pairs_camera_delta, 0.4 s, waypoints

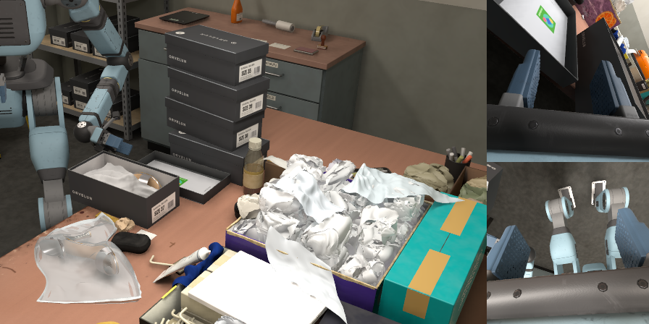R -714 -177 1609, -4 89 46, -97 7 -23, 94. L -412 -54 2003, 86 30 -41, -32 -30 -90, 56. Camera 963, 4 -89 -46

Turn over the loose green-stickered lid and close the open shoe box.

R: position x=+0 y=+0 z=+0 | L: position x=+0 y=+0 z=+0 rotation rx=+36.9 ry=+12.7 rz=-17.5
